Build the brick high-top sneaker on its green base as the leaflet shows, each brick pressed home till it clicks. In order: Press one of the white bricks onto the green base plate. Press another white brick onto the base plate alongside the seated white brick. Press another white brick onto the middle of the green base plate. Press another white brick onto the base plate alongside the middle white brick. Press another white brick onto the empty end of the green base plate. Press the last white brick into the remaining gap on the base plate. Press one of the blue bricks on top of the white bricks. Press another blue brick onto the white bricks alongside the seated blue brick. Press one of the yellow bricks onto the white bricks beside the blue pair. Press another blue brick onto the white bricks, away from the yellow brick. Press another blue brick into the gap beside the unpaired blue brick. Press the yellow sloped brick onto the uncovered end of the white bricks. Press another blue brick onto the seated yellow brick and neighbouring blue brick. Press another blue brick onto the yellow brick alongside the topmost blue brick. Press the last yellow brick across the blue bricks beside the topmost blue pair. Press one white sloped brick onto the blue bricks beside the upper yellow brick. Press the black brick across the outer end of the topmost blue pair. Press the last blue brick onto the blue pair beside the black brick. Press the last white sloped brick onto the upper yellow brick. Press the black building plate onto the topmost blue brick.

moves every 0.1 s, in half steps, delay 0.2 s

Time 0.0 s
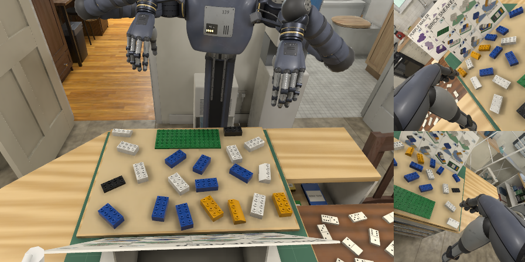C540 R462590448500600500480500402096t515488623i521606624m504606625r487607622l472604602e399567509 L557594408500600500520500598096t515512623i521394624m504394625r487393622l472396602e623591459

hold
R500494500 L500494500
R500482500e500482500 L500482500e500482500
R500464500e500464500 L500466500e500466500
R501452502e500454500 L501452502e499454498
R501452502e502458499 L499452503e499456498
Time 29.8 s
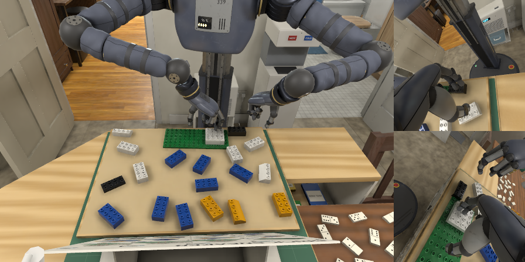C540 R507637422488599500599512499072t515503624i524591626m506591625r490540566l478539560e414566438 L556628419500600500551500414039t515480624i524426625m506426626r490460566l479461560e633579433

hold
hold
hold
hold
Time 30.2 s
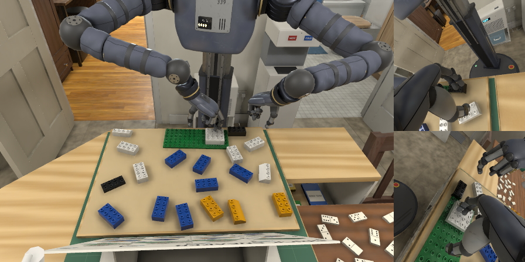C540 R507637422488599500599512499071t514503624i524590625m506590625r490540566l478539560e415566438 L556629419500600500551500414039t515480624i524426625m506426626r490460566l479461560e633579433

R500488500
R500476500
R500470500
R498474501e499482498
R498484501e499484498
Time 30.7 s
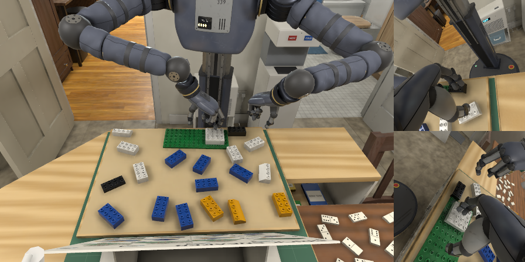C540 R507634422488599500599512499071t514503624i524590625m506590625r490540566l478539560e414565438 L556629419500600500551500414039t515480624i524426625m506426626r490460566l479461560e633579433

R500494500
hold
hold
hold
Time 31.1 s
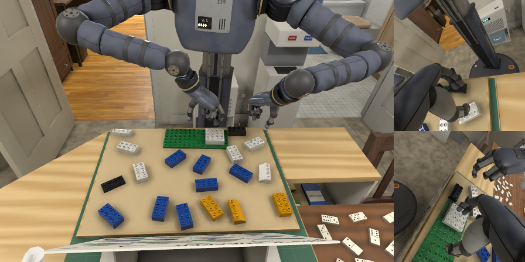C540 R507630422488599500599512499071t514503624i524590625m506590625r490540566l478539560e414562438 L556629419500600500551500414039t515480624i524426625m506426626r490460566l479461560e633579433

hold
hold
R501500502
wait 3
Ri500501500m500499500
Rt501497500i498505500m499487497
Rt501491500i495511500m499466481
Rt500487499i493512499m500460463
Rt500488499i494510498m501470459
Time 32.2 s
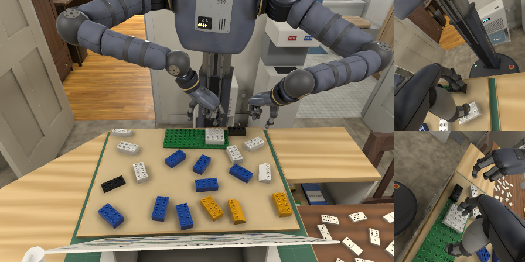C540 R507630422488599500599512499070t515502624i523593626m506581623r490540566l478539560e414562438 L556629419500600500551500414039t515480624i524426625m506426626r490460566l479461560e633579433

Rm501487472
hold
Rm500499494
Rm500500496
